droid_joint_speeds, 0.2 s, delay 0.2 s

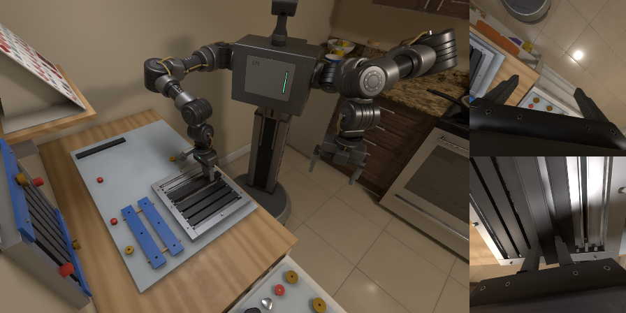R joints 94 17 -105 95 -67 2 13, 534 -82 921, 4 16 -99, -42 -89 -16, 29. L joints 133 38 -131 102 -72 30 147, 518 346 1119, 0 0 -100, 0 100 0, 110. Torso joints 756. Base. Camera 1106 262 1621, -69 -28 -66, -41 91 4

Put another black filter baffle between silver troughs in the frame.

[0.00, 0.01, 0.00, 0.00, 0.00, 0.00, -0.01, 0.82, 0.00, -0.01, 0.00, 0.00, 0.00, 0.00, 0.01, 0.00, 0.000, 0.000, 0.000, 0.00]
